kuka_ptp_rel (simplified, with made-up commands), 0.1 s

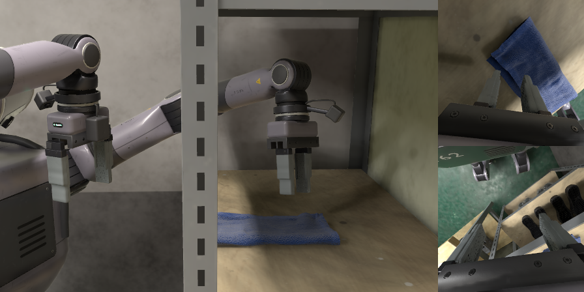R joints 139 0 -88 83 -41 97 -93, 274 51 1060, 0 0 -100, 0 100 0, 94. L joints 123 36 -107 55 -61 96 -3, 559 303 1019, 15 -21 -97, -40 -91 14, 37. Torso joints 212. Camera 796 -557 1317, -41 88 -24, 91 42 0

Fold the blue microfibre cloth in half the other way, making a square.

R: PTP_REL {A1 0.02, A2 -0.12, A3 0.00, A4 -0.12, A5 0.01, A6 0.04, A7 0.01}
L: PTP_REL {A1 1.90, A2 0.61, A3 -0.14, A4 7.00, A5 -0.10, A6 0.04, A7 0.06}
